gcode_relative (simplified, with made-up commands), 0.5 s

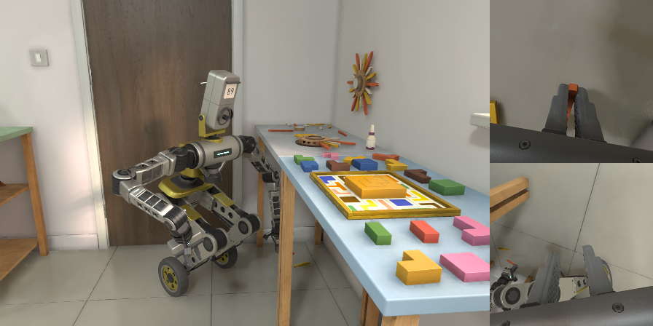R 382 -410 495, -8 39 -92, -30 -89 -35, 28. L 106 462 70, -9 15 -98, -83 54 16, 9. Base. Camera 1255 -1100 1145, -65 71 -26, 74 67 0

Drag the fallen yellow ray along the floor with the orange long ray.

T2 G91 G1 X12.2 Y20.8 Z10.0 A-2.8 B6.5 C-18.5 S6.6
